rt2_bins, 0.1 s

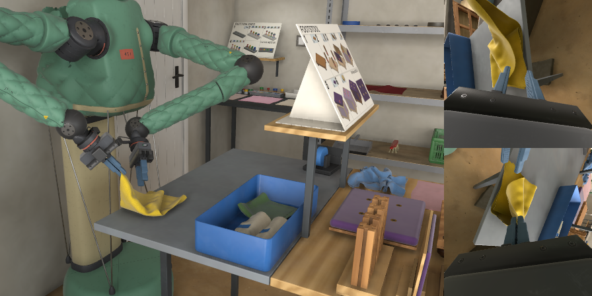R 455 -458 929, 46 46 -76, 54 54 65, 2. L 431 -326 854, 49 -52 -70, -66 30 -69, 33. Base. Camera 1311 -1423 1385, -44 85 -28, 88 47 2

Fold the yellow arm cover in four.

0 128 128 128 128 128 128 254 127 128 126 128 127 128 179 128 128 128
